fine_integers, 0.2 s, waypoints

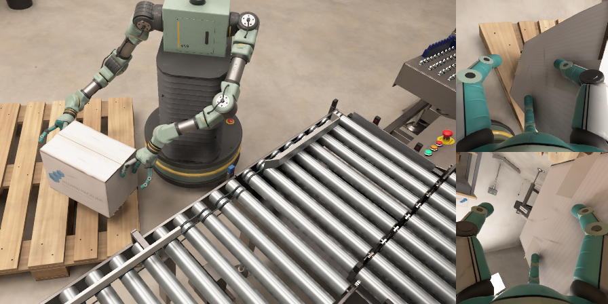R 360 -598 422, 98 -8 -18, 9 100 3, 136, tips 0 -75 146, 64 41 147, -63 44 145. L 531 -215 441, 40 -53 -75, 41 -63 66, 97, tips 0 49 148, 54 -31 148, -46 -36 148. Camera 1605 126 1788, -69 3 -73, -5 99 9
35971,-59791,42181,1011,17514,-329,13565,0,-7486,14639,6408,4067,14663,-6256,4441,14526,53105,-21471,44089,23380,7110,3143,9682,0,4850,14773,5417,-3125,14782,-4563,-3611,14794

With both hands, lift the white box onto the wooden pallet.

36132,-58004,38829,1120,17302,-161,14210,0,-7475,14644,5461,5521,14458,-7770,6697,13323,50920,-23459,40762,23376,6362,2892,11621,0,6619,14669,5709,-3275,14673,-5740,-3311,14691
